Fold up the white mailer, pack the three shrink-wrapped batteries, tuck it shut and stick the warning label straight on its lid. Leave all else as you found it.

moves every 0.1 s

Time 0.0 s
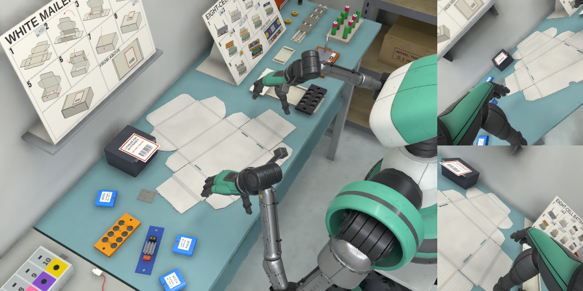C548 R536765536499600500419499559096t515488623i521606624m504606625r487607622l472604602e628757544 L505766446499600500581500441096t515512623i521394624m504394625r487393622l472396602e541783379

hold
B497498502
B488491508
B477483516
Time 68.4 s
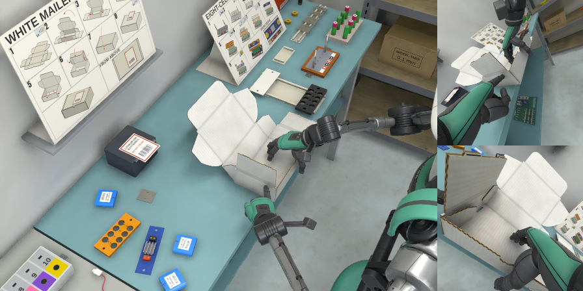C548 R548794499502600499413502549091t516496624i521602625m504603625r487603622l472602604e639774528 L529792445498599516511516402000t526416588i531356597m506460564r491463558l479462554e562734338

Li490496494
Li491496494
Rm500497502 Li496496494
L498502497499499500500i504496495
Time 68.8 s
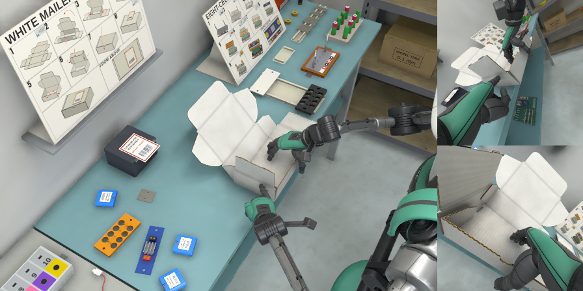C548 R548794499502600499413502549091t516496624i521602625m504603625r487603622l472602604e639774528 L529792445498599516511516402000t526416588i519354594m506460564r491463558l479462554e562734338

L496503489498499499500i511497495
L496506482498498499500i511497495
L498509479499497499500i511497495
L504515479501497496500i511498495
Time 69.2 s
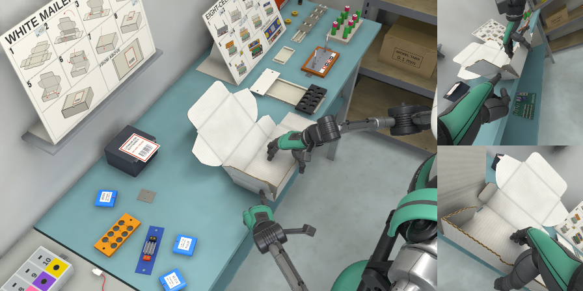C548 R548794499501600499413502549091t516496624i521602625m504603625r487603622l472602604e639774528 L528793440498599514514515402000t526416588i527351590m506460564r491463558l479462554e565730334

L509523479504497490500
L511523478505497486500i504501502
L509513478503496485500i499503506
L506497479502495485500i494506510
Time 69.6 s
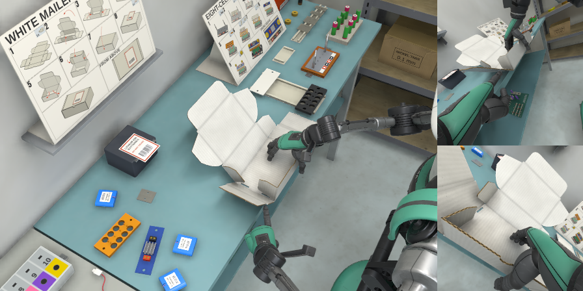C548 R548794499501600499413502549091t516496624i521602625m504603625r487603622l472602604e639774528 L533801431512597521522518404000t526416588i534350587m506460564r491463558l479462554e568725331

L503481479501493485500i493505508
L502474479501492484500i496502504
L502472481502491484500
L500474484502491484500
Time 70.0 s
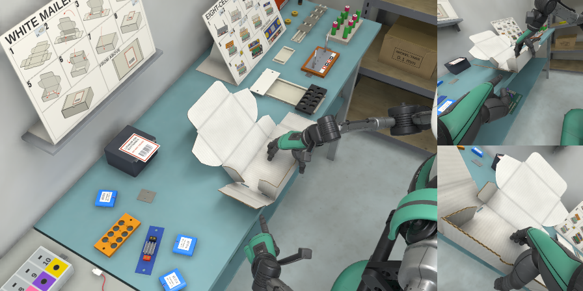C548 R548794499501600499413502549091t516496624i521602625m504603625r487603622l472602604e639774528 L535791421533591526537513408000t526416588i527355596m506460564r491463558l479462554e574715327

Rm501497503 L498479489503491484500i500499498
L494483494504491484500
L489485498505491485500i500498497
L484486502505491486500i500497496
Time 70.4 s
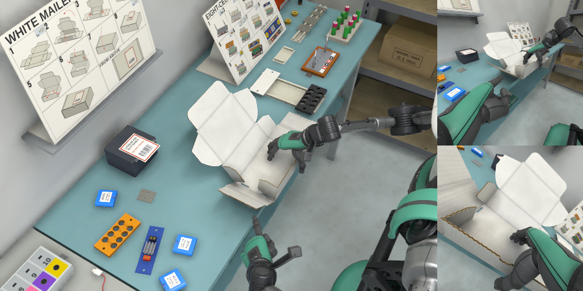C548 R548794499501600499413501549091t516496624i521602625m504602626r487603622l472602604e639774528 L534782418548580536551508415000t526416588i527357597m506460564r491463558l479462554e576712327

L480487506505491486500
Rm500497501 L476488510506490486500
L472489514507490487500
L468490517507490488500
